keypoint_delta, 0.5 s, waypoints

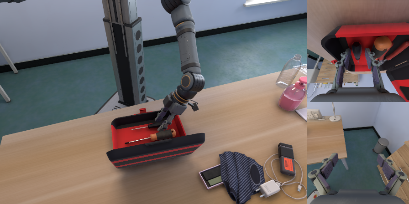R -739 373 651, 3 50 -87, -100 -4 -5, 106. L 14 663 531, -49 87 -9, 18 0 -98, 41. Camera 692, -2 71 70, 100 2 0

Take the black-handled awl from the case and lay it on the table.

R500500500500500501500500501 L500501499495499527504499475
